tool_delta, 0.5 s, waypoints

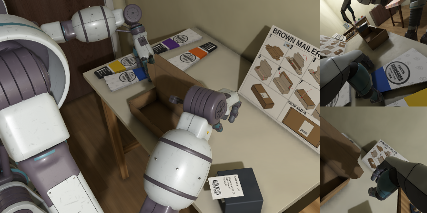R 143 778 768, 10 99 14, 60 -17 79, 26, tips 21 35 153, 30 81 154, 6 82 155. L -130 941 1270, 1 100 -1, -49 1 87, 97, tips 21 1 153, 30 -116 155, 6 -116 154. Base. Camera 1762, -5 67 74, 100 7 0

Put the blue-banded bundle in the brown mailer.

R500500500500500500499t500500500i500500500m500499499 L532507501501501500499t500499500i500500500m499500500 B500500500
